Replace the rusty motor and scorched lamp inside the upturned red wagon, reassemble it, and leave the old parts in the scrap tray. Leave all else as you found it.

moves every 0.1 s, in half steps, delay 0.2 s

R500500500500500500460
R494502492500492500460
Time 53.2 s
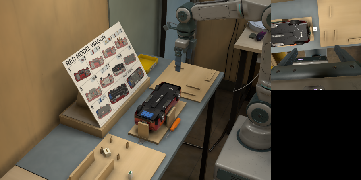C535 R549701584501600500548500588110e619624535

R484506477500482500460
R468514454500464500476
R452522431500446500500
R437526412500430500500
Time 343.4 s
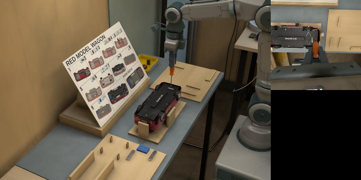C535 R536698578500600500547500588017e613624537

R497506500498626501500
R498506501498624501500
R498506501498624501500
R498506501498626501500
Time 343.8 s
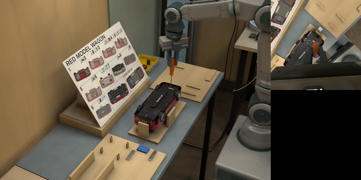C535 R536698578500600500598500518017e613624537

R498506501498626501500
R498506501498624501500
R498506501500624500500
R498506501500626500500
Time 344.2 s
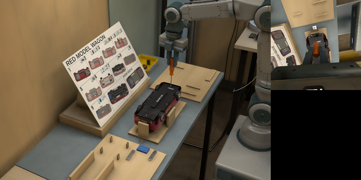C535 R536698578500600500568500426017e613624537

R500504503498618501500
R500498503498576501500
R500492500500522500500
R500492500502456499500
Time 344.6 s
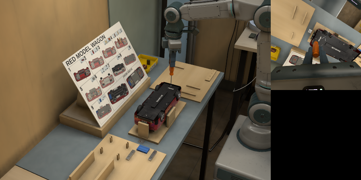C535 R536698578500600500498500400017e612624537

R500494500501406502500
R500500500500382500500
R500500497502378499500
R500500497502378499500
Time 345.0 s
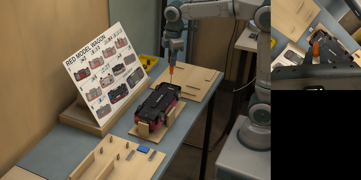C535 R536697578499600500540500409017e613624537

R502500499500378500500
R502500499500378500500
R502500499502376499500
R502500499502376499500
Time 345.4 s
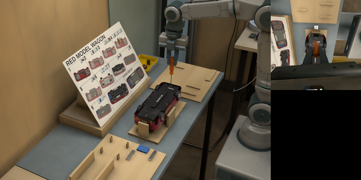C535 R536697578499600500599500485017e613624537

R501500502502378499500
R501500502502378499500
R501500502502378499500
R501500502500378500500
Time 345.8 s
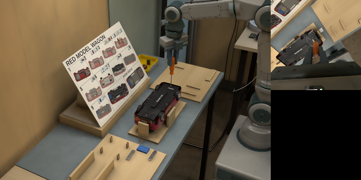C535 R536697578500600500580500560017e613624537

R501498502500376500500
R501498502502376499500
R500500500502378499500
R500500500502378499500
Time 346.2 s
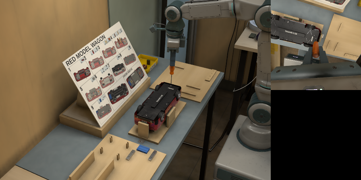C535 R536697578500600500492500600017e613624537

R500500500500376500500
R501500502501376502500
R500500503501378502500
R498500501502378499500
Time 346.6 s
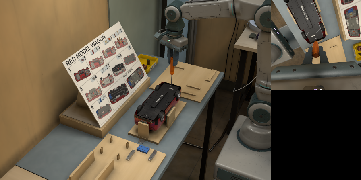C535 R536697578500600500417500556017e613624537

R498500501502378499500
R498502501502376499500
R500502500501386502500
R497502500500428500500
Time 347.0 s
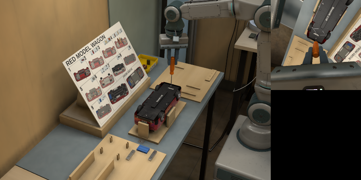C535 R536697579500600500402500481017e613624537

R500500500500472500500
hold
hold
R500504500
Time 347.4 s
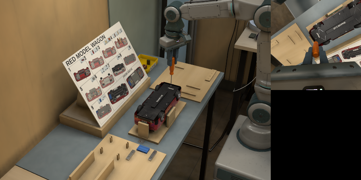C535 R536697579500600500419500441017e613624537

R500508500500508500500
R500508500500550500500
R501506502500594500500
R501506502498618501500
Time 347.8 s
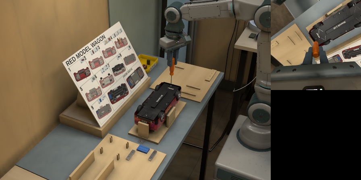C535 R536698579500600500416500446017e613624537

R503506500498624501500
R502506499500624500500
R500506500499624498500
R500506500497624500500
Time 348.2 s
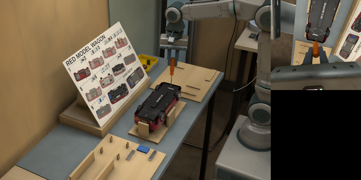C535 R536698578499600500407499537017e613624537

R503506500497624500500
R502506499500624500500
R502506499499624498500
R500506500497624500500
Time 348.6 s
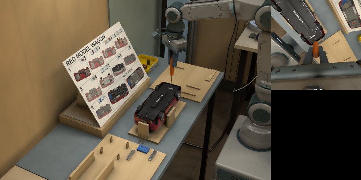C535 R536698578499600500471500596017e613624537

R500506500497626500500
R499506498499626498500
R499506498499624498500
R500506500500624500500
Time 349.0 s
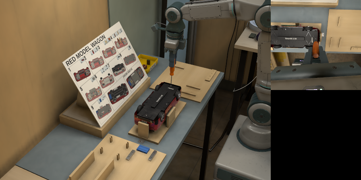C535 R536698578500600500557500582017e613624537

R500506500498624501500
R500506500498624501500
R498506501499624498500
R498506501499624498500
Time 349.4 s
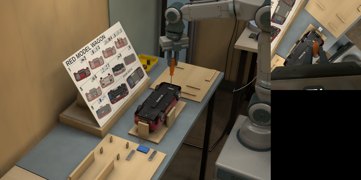C535 R536698578499600500600501507017e613624537

R498506501498624501500
R501506502498624501500
R498506501500624500500
R498506501499624498500
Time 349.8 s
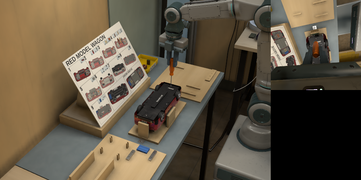C535 R536698578499600500568500426017e613624537

R501504502498616501500
R501498502498576501500
R500492500500522500500
R500492500502456499500
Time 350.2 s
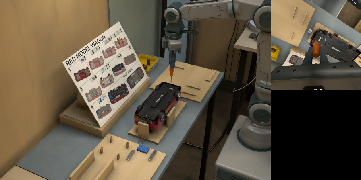C535 R536698578499600500498500400017e613624537

R502496499502406499500
R500498500500382500500
R499500498500378500500
R502500499500378500500
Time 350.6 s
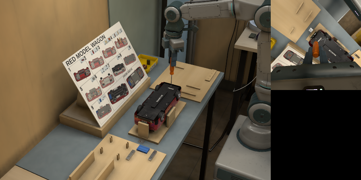C535 R536697578500600500551500414017e613624537

R502500499502378499500
R502500499502378499500
R500500500502378499500
R503500500500376500500
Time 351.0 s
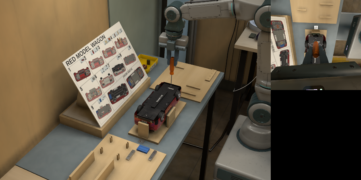C535 R536697578500600500599500485017e613624537

R503500500500376500500
R501500502500378500500
R500500500502378499500
R501500502502378499500
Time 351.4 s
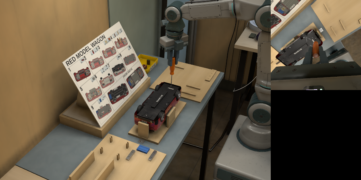C535 R536697578500600500573501568017e613624537

R501498502503376500500
R501498502501376502500
R501500502502378499500
R500500503502378499500
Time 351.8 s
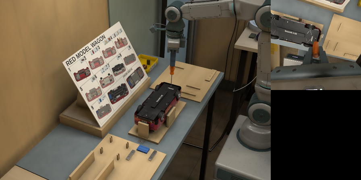C535 R537697578499600500492500600017e614624537

R498500501502378499500
R498500501502378499500
R498500501502376499500
R498500501500376500500
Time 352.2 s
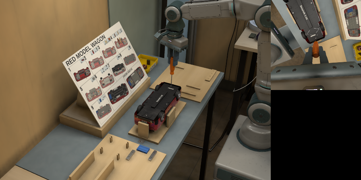C535 R536697578500600500424500565017e613624537

R500500500500378500500
R499500498501378502500
R497504500503386500500
R500508500502426499500
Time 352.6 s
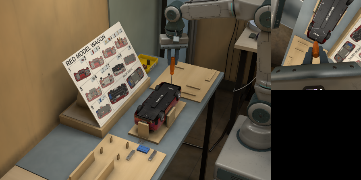C535 R536697579500600500402500481017e613624537

R500512500500480500500
R501508502498546501500
R501508502498596501500
R501508502499618498500
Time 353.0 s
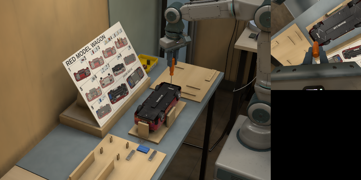C535 R536698579499600500412499453017e613624537

R502508499499624498500
R502508499500626500500
R502508499498626501500
R500508500497624500500
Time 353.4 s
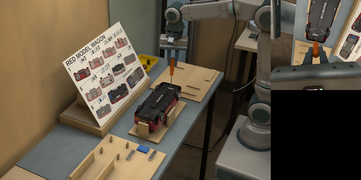C535 R536698578499600500407499537017e613624537

R500508500497624500500
R500508500499626498500
R502508499500626500500
R500508500498624501500
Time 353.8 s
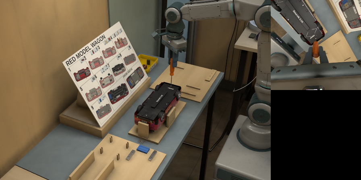C535 R536698578500600500471500596017e613624537

R500508500498624501500
R499508498497626500500
R499508498499626498500
R500508500497626500500
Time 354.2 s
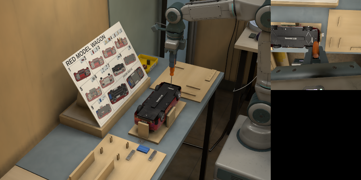C535 R536698578499600500547500588017e613624537

R498508501498626501500
R498508501498626501500
R498508501499624498500
R498508501497624500500
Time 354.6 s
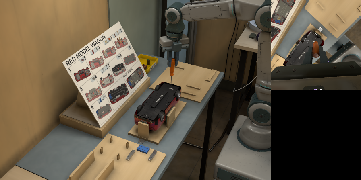C535 R536699578499600500600501507017e613624537

R498508501498626501500
R500508500500626500500
R498508501500620500500
R498500501500480500500
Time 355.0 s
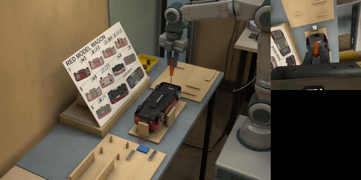C535 R536699578499600500567500426017e613624537

hold
hold
hold
hold
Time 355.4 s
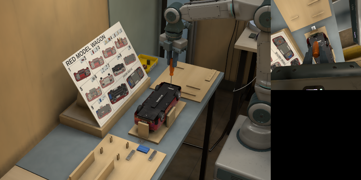C535 R536699578500600500574500433017e613624537

R499490498500490500500
R496482495500470500500
R488484489501436502500
R483494483502404499500
